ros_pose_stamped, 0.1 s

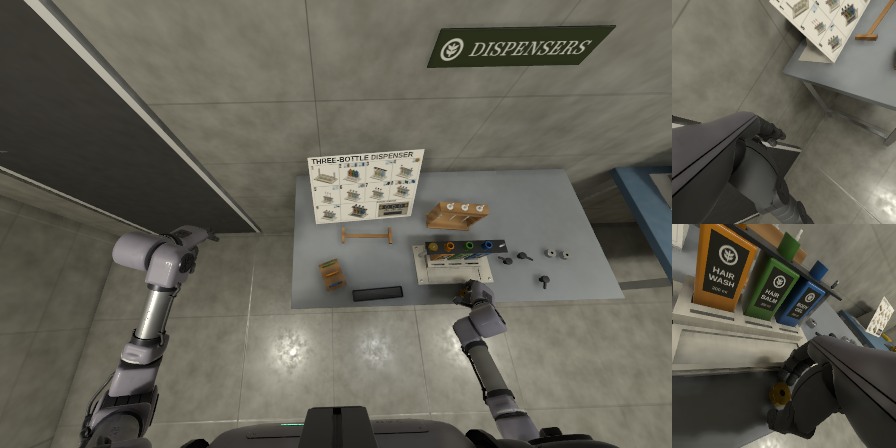R 266 -497 18, 0 0 -100, 76 -65 0, 41, tips 15 19 124, 23 74 125, 5 74 125, -11 40 66, -27 37 59. L 394 404 240, -22 22 -95, -92 26 28, 96, tips 15 12 123, 26 -105 124, 5 -106 125, -16 -106 122, -40 -102 103. Base. Camera 216 -1 917, 36 -1 -93, -3 -100 0
right_pose: {position: {x: 0.2665, y: -0.4967, z: 0.0179}, orientation: {x: 0.908, y: 0.418, z: 0.000, w: 0.001}}
right_gripper: {position: 0.0407}
right_thumb: {thumb_x: 0.0147, thumb_y: 0.0186, thumb_z: 0.1239}
right_index: {index_x: 0.0230, index_y: 0.0744, index_z: 0.1252}
right_middle: {middle_x: 0.0050, middle_y: 0.0742, middle_z: 0.1252}
right_ring: {ring_x: -0.0113, ring_y: 0.0398, ring_z: 0.0657}
right_little: {little_x: -0.0270, little_y: 0.0373, little_z: 0.0593}
left_pose: {position: {x: 0.3938, y: 0.4043, z: 0.2399}, orientation: {x: 0.587, y: -0.794, z: -0.158, w: 0.023}}
left_gripper: {position: 0.0960}
left_thumb: {thumb_x: 0.0150, thumb_y: 0.0120, thumb_z: 0.1231}
left_index: {index_x: 0.0259, index_y: -0.1054, index_z: 0.1244}
left_middle: {middle_x: 0.0050, middle_y: -0.1062, middle_z: 0.1253}
left_ring: {ring_x: -0.0161, ring_y: -0.1064, ring_z: 0.1217}
left_little: {little_x: -0.0397, little_y: -0.1020, little_z: 0.1032}
base: {forward: 0.0000, left: 0.0000, turn_left: 0.000}

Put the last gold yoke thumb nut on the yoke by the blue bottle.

right_pose: {position: {x: 0.2665, y: -0.4968, z: 0.0178}, orientation: {x: 0.908, y: 0.418, z: 0.001, w: 0.001}}
right_gripper: {position: 0.0237}
right_thumb: {thumb_x: 0.0147, thumb_y: 0.0296, thumb_z: 0.1239}
right_index: {index_x: 0.0220, index_y: 0.0644, index_z: 0.1252}
right_middle: {middle_x: 0.0050, middle_y: 0.0678, middle_z: 0.1252}
right_ring: {ring_x: -0.0114, ring_y: 0.0398, ring_z: 0.0658}
right_little: {little_x: -0.0273, little_y: 0.0372, little_z: 0.0594}
left_pose: {position: {x: 0.3936, y: 0.4039, z: 0.2400}, orientation: {x: 0.587, y: -0.794, z: -0.158, w: 0.024}}
base: {forward: -0.0001, left: -0.0001, turn_left: 0.000}
